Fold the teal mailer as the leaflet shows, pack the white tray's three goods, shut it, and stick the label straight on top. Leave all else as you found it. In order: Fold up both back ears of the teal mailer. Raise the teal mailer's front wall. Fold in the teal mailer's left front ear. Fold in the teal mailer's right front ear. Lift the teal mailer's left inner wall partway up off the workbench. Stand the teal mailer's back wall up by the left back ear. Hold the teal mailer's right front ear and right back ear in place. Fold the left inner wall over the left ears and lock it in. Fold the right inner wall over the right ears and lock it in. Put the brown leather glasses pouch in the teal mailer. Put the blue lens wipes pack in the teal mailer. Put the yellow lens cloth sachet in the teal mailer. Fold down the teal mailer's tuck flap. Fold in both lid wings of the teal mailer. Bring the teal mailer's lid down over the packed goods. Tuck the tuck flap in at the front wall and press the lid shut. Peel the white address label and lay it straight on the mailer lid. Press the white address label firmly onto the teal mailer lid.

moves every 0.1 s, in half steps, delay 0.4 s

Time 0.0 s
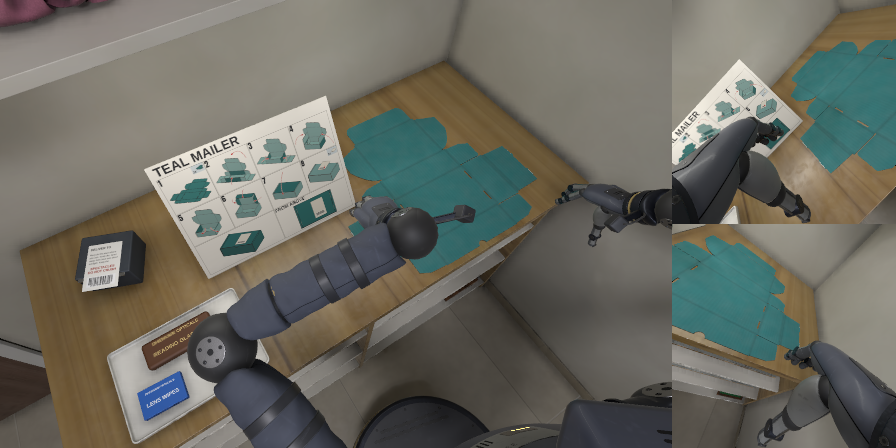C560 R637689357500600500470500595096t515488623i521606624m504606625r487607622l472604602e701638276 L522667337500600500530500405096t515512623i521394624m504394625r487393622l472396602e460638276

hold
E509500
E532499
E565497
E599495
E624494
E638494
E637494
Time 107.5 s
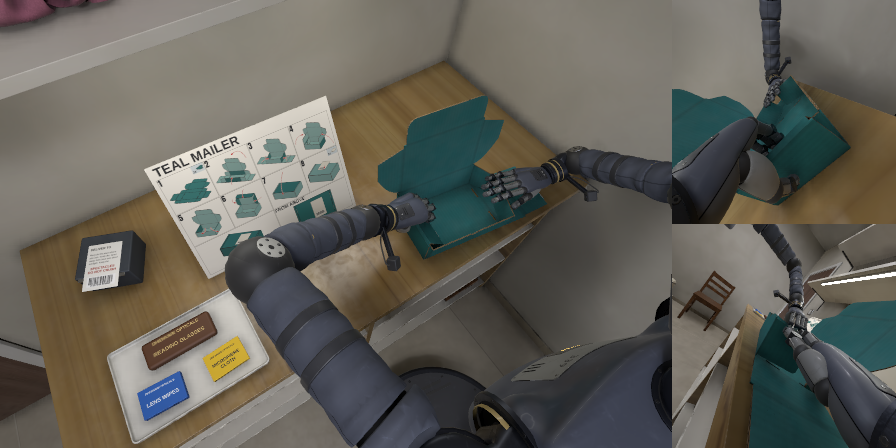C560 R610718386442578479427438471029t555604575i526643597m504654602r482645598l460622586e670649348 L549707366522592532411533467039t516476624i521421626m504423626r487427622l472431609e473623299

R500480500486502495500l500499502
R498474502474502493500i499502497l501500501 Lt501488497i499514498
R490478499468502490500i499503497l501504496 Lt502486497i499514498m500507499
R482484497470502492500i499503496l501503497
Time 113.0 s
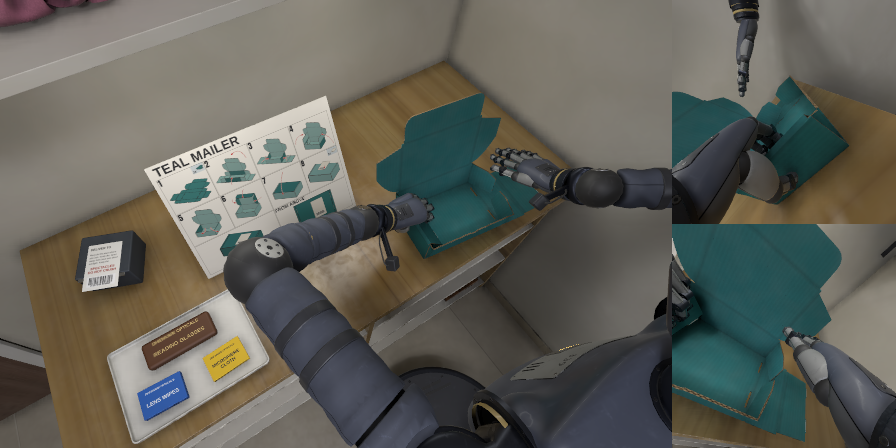C560 R605689377495599513466486593029t557603575i526641601m504654602r482645598l460623585e695629333 L548707366522592532412533467035t516473624i520422626m503424626r487428621l472431609e473623298

Rt441440498i499498499l505501499
Rt465468489r501496501
Rt486488492
Rt495495495r500497501
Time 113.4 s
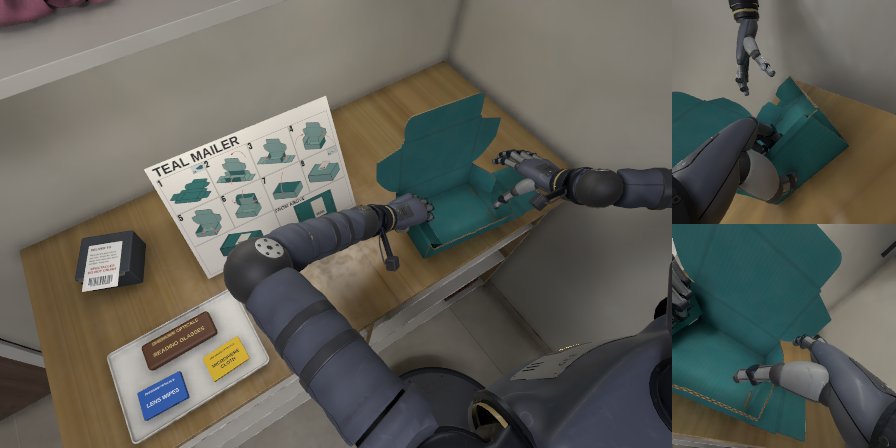C560 R605689377495599513465486593096t566511616i521631607m504636609r486636603l465624584e695629333 L548707366522592532412533467035t516473624i520422626m503424626r487428621l472431609e473623298

Rt497498497
R496506506500502500500t499504504i500495505m500494505r500495505l502497505 Lt503469488i500526494m501512497r500504500
R489520519500506498500 Lt502476492i501521495m501510497r500502500
R482530529500510498500t500504504i500496504m500494505r500495504 Lt501483495i501518496m501508498
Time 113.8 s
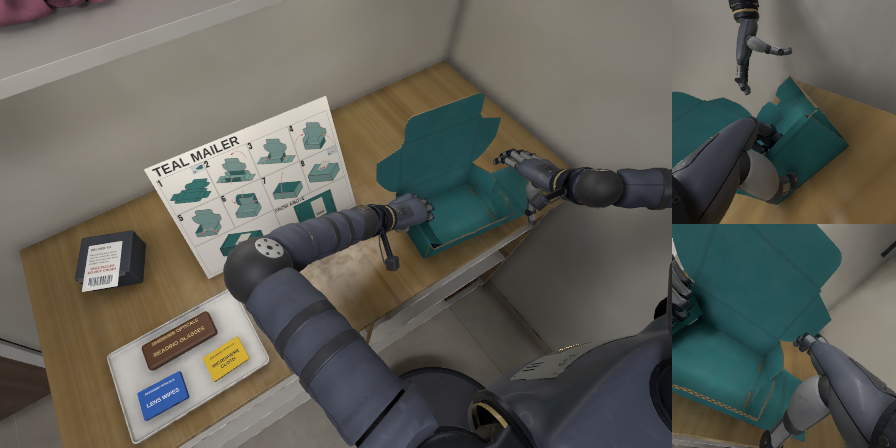C560 R605689377495599513465486593096t517464608i521629607m504631608r488631604l469625583e695629333 L548707366522592532412533467035t516473624i520422626m503424626r487428621l472431609e473623298

R480534533502510500500i500499500m500499500r500497502l501498503 Lt501486496i500516497m500507498
R483526527502508500500t500503501i500498501m500499500 Lt500488498i500514498m500506499
R491514514t500501501i500501500 Lt500490498i499513498m500505499r500501500
Rt500502500i500499501m500498501 Lt500491498i499512498
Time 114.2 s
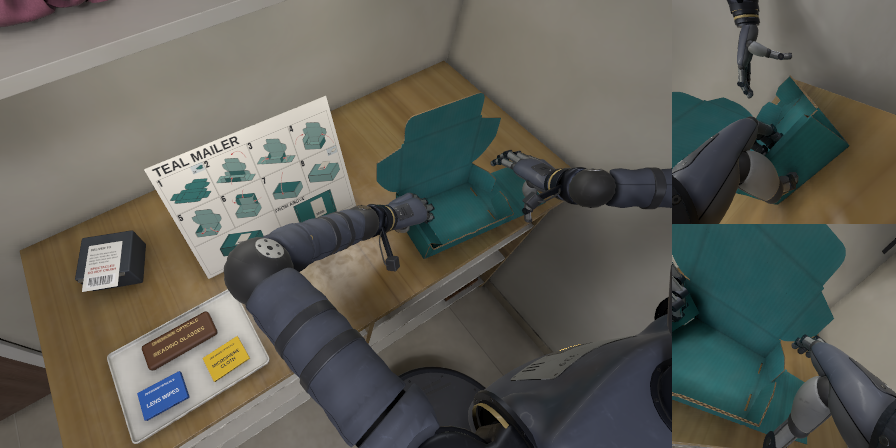C560 R603692380496599513468487594096t515467611i521625611m504626613r488627608l471621588e693631335 L548707366522592532412533467035t516473624i521422626m504424626r487428622l472431609e473623298

Rt500503501i500498501m500498501 Lt500491498i499511498
Rt500499500i500499501m499501500 Lt500492499
Rt500502502i500498501m499500500 Lt501492499m500504499
Rt500503502i500498501 Lt501493499i500510499
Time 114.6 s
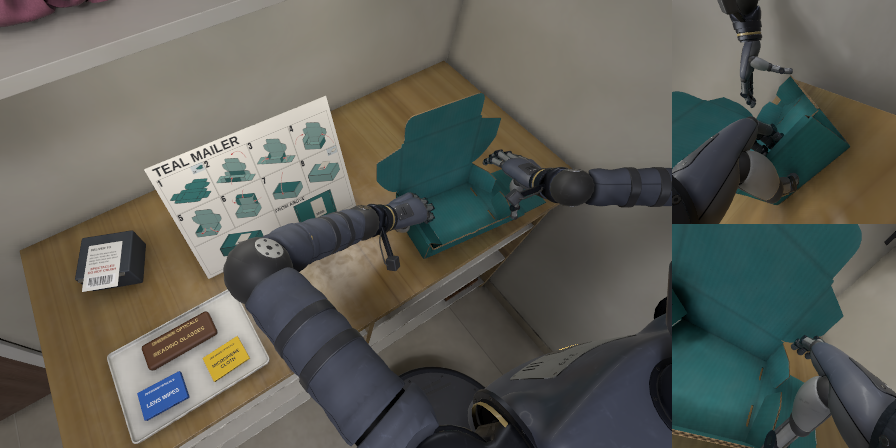C560 R601696384497599514473486595096t515470612i521625611m505624613r488624610l471620589e688635339 L548707366522592532412533467037t516475624i522422626m504424626r487428622l472431609e473623298

R498498500t500499499i500500501
Ri500501500
Rm500501500
hold
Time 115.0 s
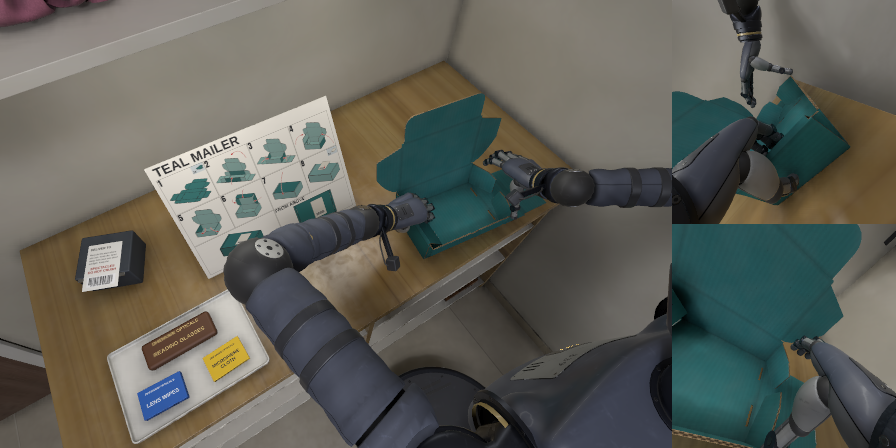C560 R601696384497599514473486595096t515471613i521623613m504624614r488624610l471620589e688635339 L548707366522592532412533467037t515475624i521422626m504424626r487428622l472431609e473623298

hold
R502510498
R504520498
R504524498
R502522500
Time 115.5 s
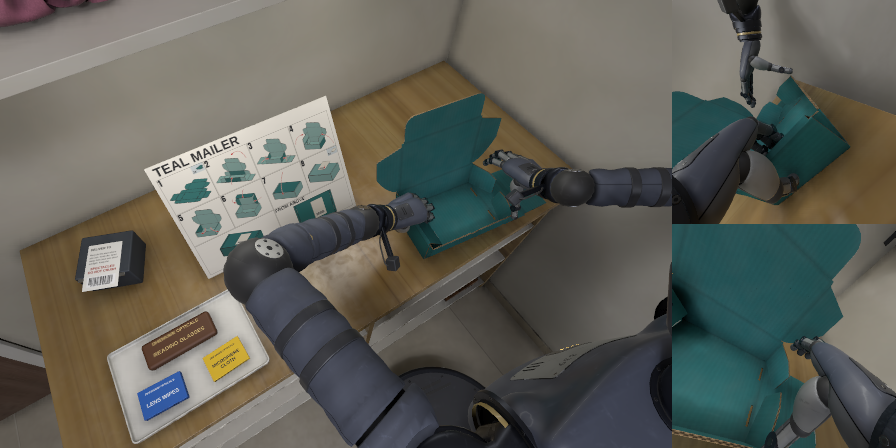C560 R601696384497599514473486595096t515470612i521623613m504624614r488624610l471620589e688635339 L548707366523592532412533467038t516475624i521422626m504424626r487428622l472431609e473623298

R500520500
R498516502t499501501
R498516502
R500514502t500502501
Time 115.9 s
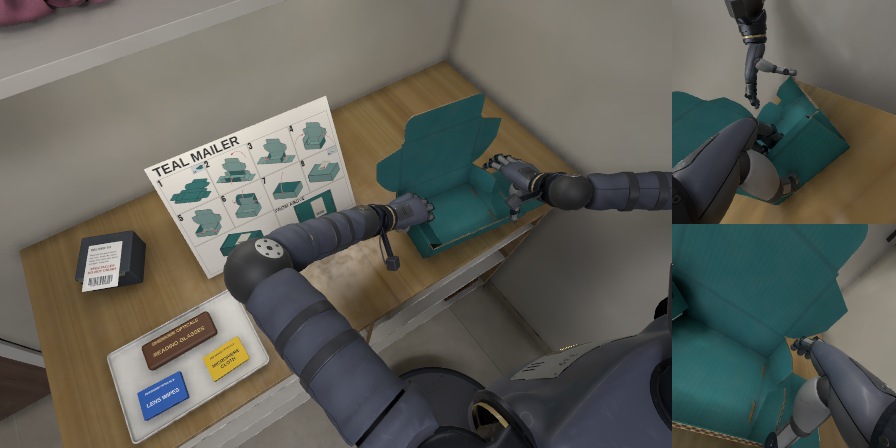C560 R602700383497599514473486595096t515469612i521623613m504624614r488624610l471620589e688636339 L548707366522592532412533467038t516475624i521422626m504424626r487428622l472431609e473623298

R500512504t501502501
R500512504
Rt501503502
hold
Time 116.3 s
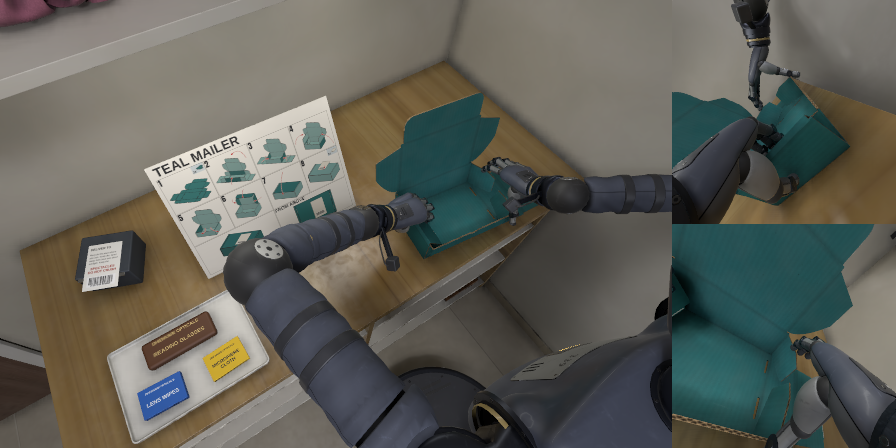C560 R601702383497599513472486595096t514469612i521623613m504624614r488624610l471620589e688637339 L548707366522592532412533467037t516475624i521422626m503424626r487428622l472431609e473623298

R502508504t501501501i500495503m500496503r500497503l501497503
R502498502i500491506m500491506r500492506l501494506
R502486500t501504502i500498501m500499500r500494505l501495505
R500482498t500506503i500499500m500501498
R496480498500500502500t500508505i500499500m500501499r500497502l500497502
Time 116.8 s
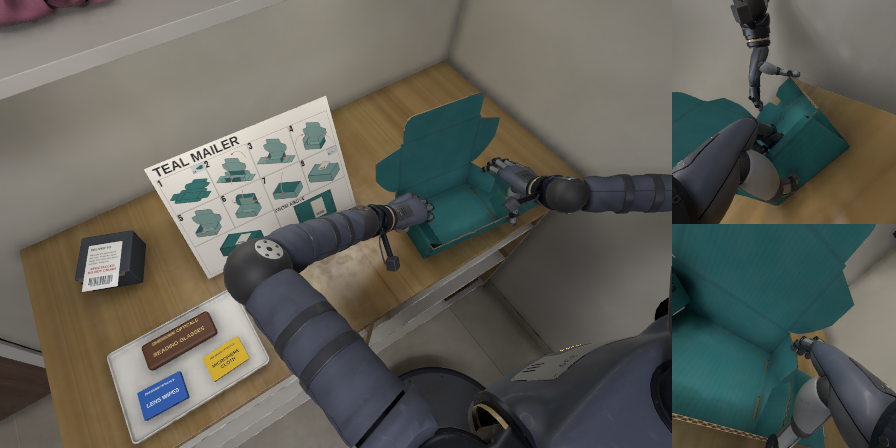C560 R601702383497599512472487595096t514469611i521623613m504624614r488624610l471620589e687637339 L548707366522592532412533466037t516475624i521422626m503424626r487428622l472431609e473623298

R496484498496498508500i500498501
R498490498495498510500
hold
Rt500502501i500499501m500499501r500499501l500500501
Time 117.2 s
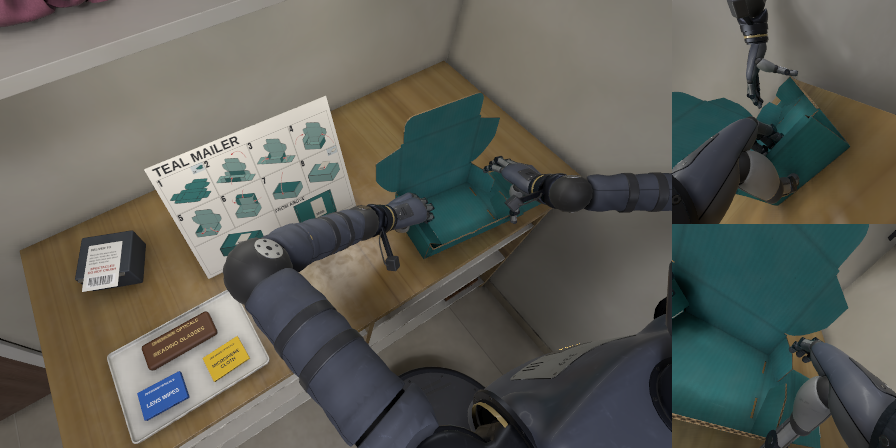C560 R602699383497599513473486595096t515473614i521619615m504621615r488618615l472615595e688637338 L548707366522592532412533466037t516475624i521422626m503424626r487428622l472431609e473623298

Rt500503501i500498501m500498501l500499501 L500500502
Ri500498502r500498501l500498502
Rt501503501i500497502m500498501r499498501l500498502 L498502500
Rt501503501m500498501r499498501
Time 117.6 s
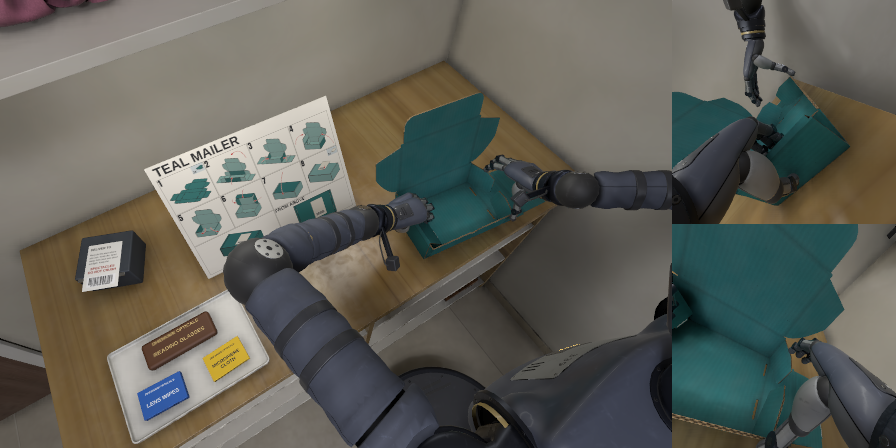C560 R601697382492599511472487595096t515477617i521617616m504620617r488616616l472612596e690635337 L548707366522592532412533466037t516475624i521422626m503424626r487428622l472431609e473623298

Ri500498501m500498501r500498501l500498501
Rt500503501i500498501m500498501r500498501l500498501 Lt499493499m500502500r500501500
Rm500498501r500498501l500498501
Rt500502501m500499501
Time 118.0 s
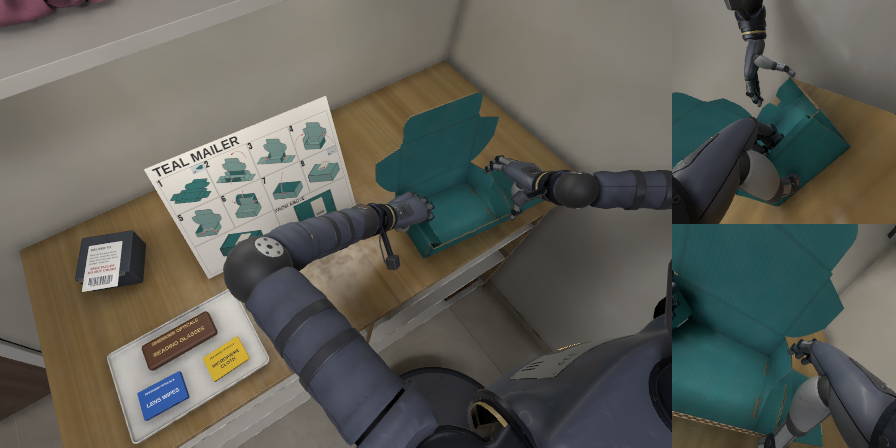C560 R601697382492599511472487595096t515480618i521614619m504617618r488614618l472611598e690635337 L548707367522592532412533466037t516476624i521423626m504425626r487428622l472431609e473623298

Rt500502501i500499501m500499501r500499501
R500500500498500502500r500499501l500499501
R500500502498500504500t501502501i500499501m500499501
R500496498496498508500t501502501i500498501m500498501r500498501l500499501
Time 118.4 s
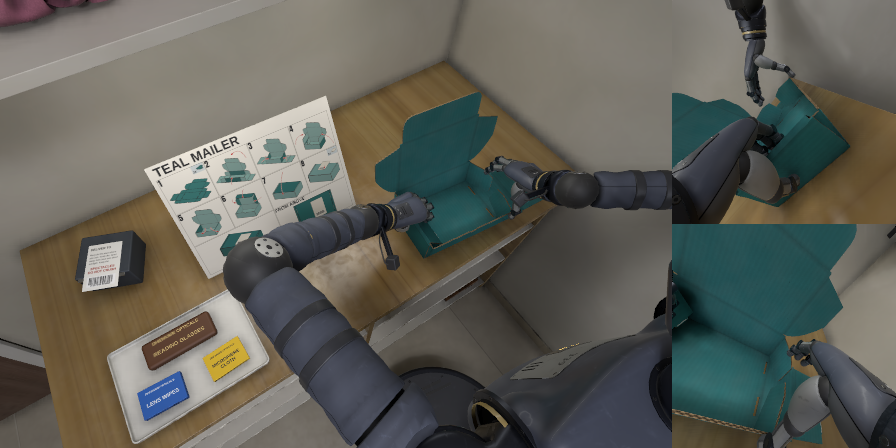C560 R601697382492599511472487595096t515483619i521612620m504615619r487611619l472608599e690635337 L548707367522592532412533466037t516476624i521423626m503425626r487429622l472431609e473623298

R498494494491496514500t501502501m500498501l500499501
R498494494493498512500t500496499i500502499m500500501r500501499l500501500
Rr500505497l500504497
Rt500496499
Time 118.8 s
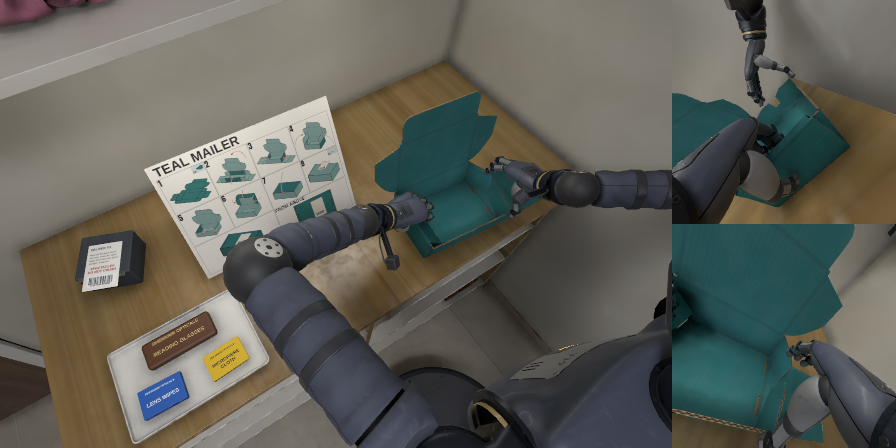C560 R601697382490599510472488595096t514484620i521611621m504614620r487610620l472607600e690635337 L548707367522592532412533466037t516476624i521423626m503425626r487429622l472431609e473623298

R500500500l500503498
hold
Rl499503498
Rl500501499
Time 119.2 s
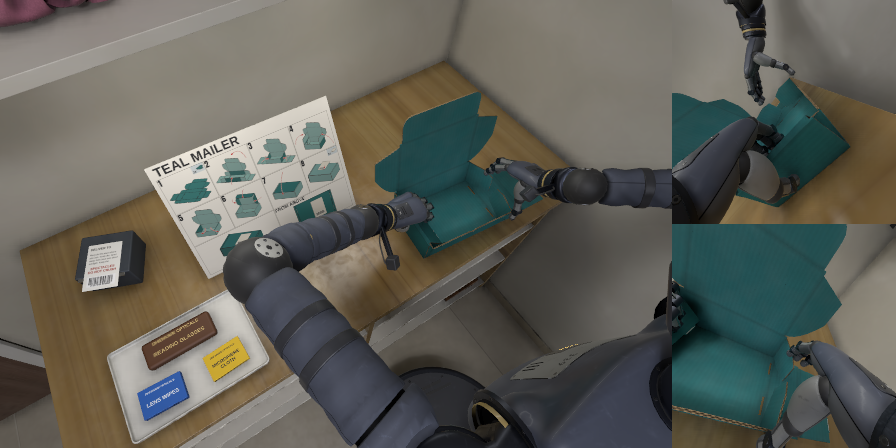C560 R601696381484598506472490595096t515481619i521612620m504614621r487612619l472608600e693633335 L548707367522592532412533466037t516476625i521423626m503425626r487429622l472431609e473623298

hold
R498502500
R492510502
R490518503
R494520502
R498516500
R500512500
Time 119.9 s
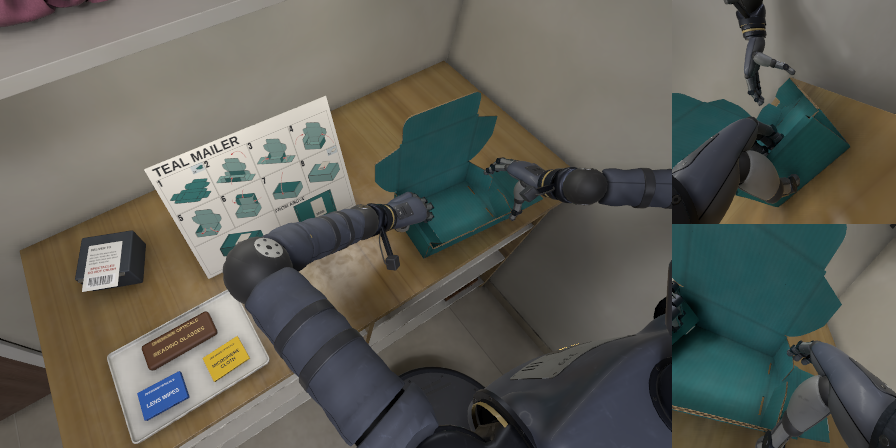C560 R601696381484598506472490595096t515481619i521613620m504614621r487614617l472611598e693633335 L548707367522592532412533466037t516476625i521423626m503425626r487429622l472431609e473623298

R500508500
hold
hold
R500502500m500499500r500499501
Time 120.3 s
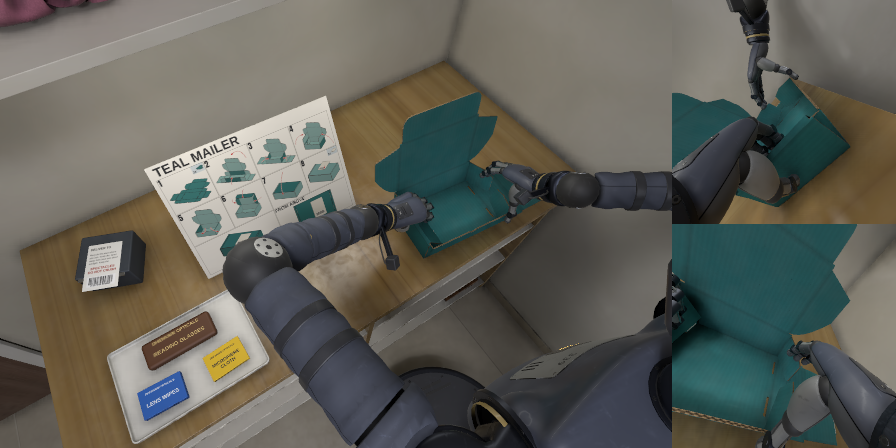C560 R599700381484598506472490595096t515481619i521613620m504614621r487614617l472611598e691635336 L548707367522592532412533466037t516476625i521423626m503425626r487429622l472431609e473623298

hold
R500502500r500498501
R500504500r501498501
Rm500500501
hold
